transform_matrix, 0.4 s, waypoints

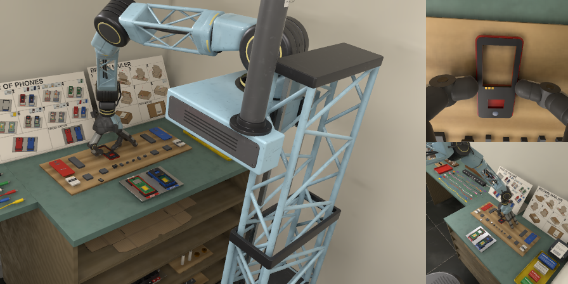R 807 -41 16, 0 -2 -100, 1 -100 2, 41, tips 0 -33 158, 30 121 161, 0 31 160, -30 120 160. Camera -554 894 1022, 57 -67 -49, -70 -70 13
matrix: 1.000 0.014 -0.002 0.807 0.014 -1.000 -0.025 -0.041 -0.002 0.024 -1.000 0.016; gripper: 0.041; thumb: 0.000 -0.033 0.158; index: 0.030 0.121 0.161; middle: 0.000 0.031 0.160; ring: -0.030 0.120 0.160

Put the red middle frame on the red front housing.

matrix: 1.000 0.014 -0.002 0.807 0.014 -1.000 -0.024 -0.041 -0.002 0.024 -1.000 0.023; gripper: 0.026; thumb: 0.000 -0.032 0.158; index: 0.030 0.122 0.160; middle: 0.000 0.029 0.160; ring: -0.030 0.118 0.162
